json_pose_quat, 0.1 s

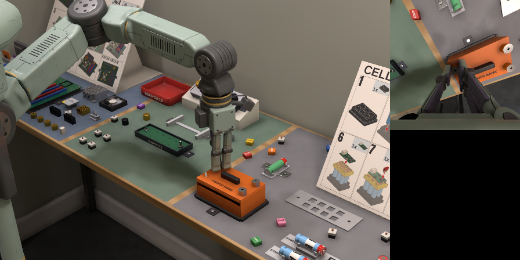R 485 -429 74, 0 0 -100, -69 -72 0, 15. Base. Camera -648 -953 856, 78 40 -49, 43 -90 -5
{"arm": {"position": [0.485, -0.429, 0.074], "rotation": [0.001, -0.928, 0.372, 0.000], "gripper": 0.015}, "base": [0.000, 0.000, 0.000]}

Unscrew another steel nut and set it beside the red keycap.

{"arm": {"position": [0.486, -0.429, 0.074], "rotation": [0.000, -0.992, 0.124, 0.000], "gripper": 0.008}}
